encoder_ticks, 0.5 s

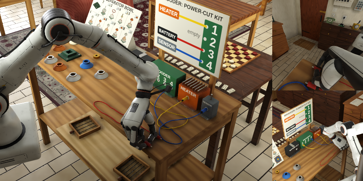R joints 1 43 91 -61 89 152, 594 -177 -1, 21 -34 -92, -89 -46 -3, 3, tips 26 50 154, 25 86 157, 9 62 105, -14 57 94, -30 56 84. Torso joints 506. Base. Camera 236 -1036 951, 27 76 -59, 94 -34 0
2059,2532,3087,1349,3065,3779,3,26,50,154,25,86,157,9,62,105,-14,57,94,-30,56,84,506,0,0,2048

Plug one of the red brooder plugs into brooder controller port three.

2056,2549,3071,1337,3086,3770,1,25,50,154,26,79,156,9,62,105,-14,57,93,-30,56,84,505,0,0,2048
